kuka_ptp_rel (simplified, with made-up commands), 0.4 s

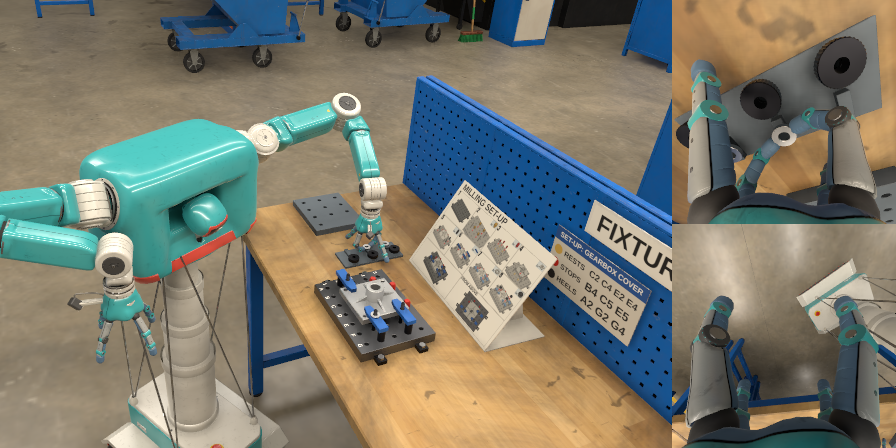R joints 123 101 -124 139 -79 73 133, 289 -360 166, -1 0 -100, -17 98 0, 126, tips 0 -73 123, 72 0 123, 0 72 123, -72 0 123. L joints 47 96 -72 118 -95 61 -62, 332 461 13, 0 0 -100, -13 -99 0, 19, tips 0 17 111, 87 0 116, 0 -16 111, -84 0 118. Torso joints 449. Base. Camera 1200 -866 1079, -51 68 -53, 77 63 6

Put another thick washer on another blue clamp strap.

L: PTP_REL {A1 1.70, A2 1.89, A3 1.61, A4 1.19, A5 2.71, A6 2.41, A7 -0.74}
L: GRIP(4.6)
